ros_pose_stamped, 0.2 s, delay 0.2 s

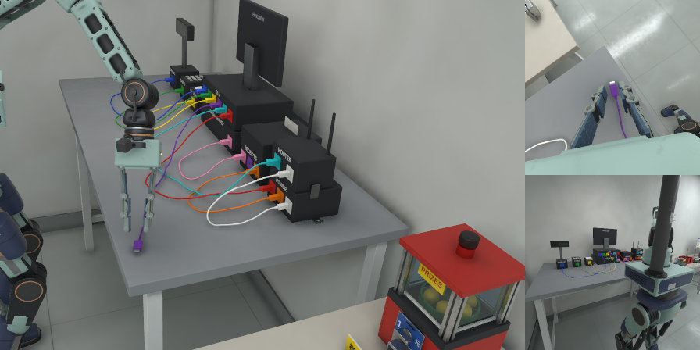R 348 -582 915, -14 -42 -90, -95 32 0, 28. Base. Camera 163 -1550 1547, 40 80 -46, 91 -41 8
pose: {position: {x: 0.3478, y: -0.5823, z: 0.9146}, orientation: {x: 0.567, y: -0.792, z: 0.134, w: 0.184}}
gripper: {position: 0.0280}
base: {forward: 0.0000, left: 0.0000, turn_left: 0.000}

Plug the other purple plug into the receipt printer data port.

pose: {position: {x: 0.3509, y: -0.5789, z: 0.8829}, orientation: {x: 0.567, y: -0.791, z: 0.134, w: 0.184}}
